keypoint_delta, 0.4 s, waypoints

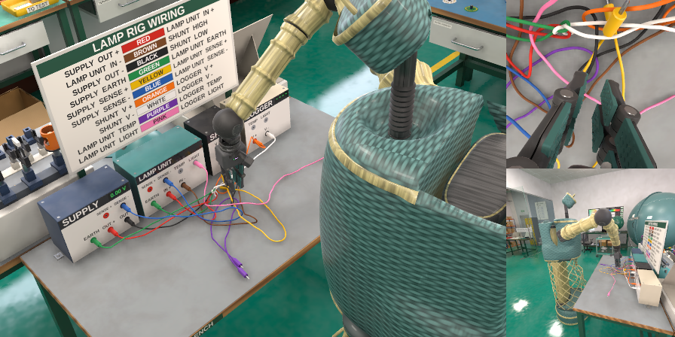R -156 1185 1442, -3 100 9, 86 -2 51, 18. Base. Camera 2064, -5 62 78, 100 8 0

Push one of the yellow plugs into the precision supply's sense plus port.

R515530418471477582477478568 B500500500
